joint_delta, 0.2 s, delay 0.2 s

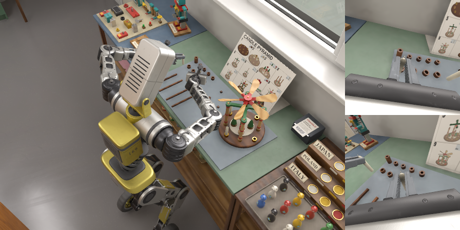R joints 70 -5 -90 63 11 -40 71, 606 183 113, 78 47 -42, 52 -86 0, 13. L joints 80 65 -104 86 10 -9 81, 628 363 114, 88 -19 -43, -21 -98 0, 13. Torso joints 355. Base. Camera -423 -808 1508, 39 49 -78, 75 -66 -4

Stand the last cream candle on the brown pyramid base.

R466628496783448383522495 L520668461591475624459495 B500500500
